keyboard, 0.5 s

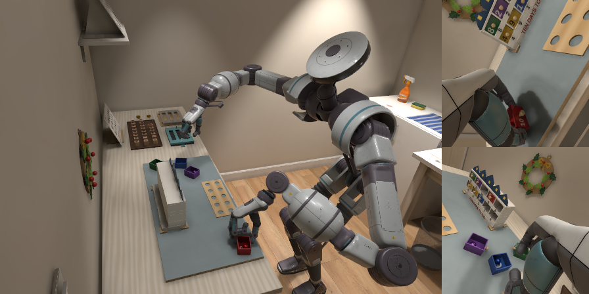R -120 757 1374, -9 99 -11, -65 -14 -74, 18, tips 24 32 133, 25 85 135, 9 55 92. L 128 870 809, 1 90 -43, 100 0 4, 25, tips 22 -26 153, 22 -90 154, 9 -54 87. Base. Camera 909, 3 51 86, 100 -5 0

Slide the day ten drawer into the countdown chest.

R> x1 L> a8 r23 w11 e3 x15 middle 0 0 -6
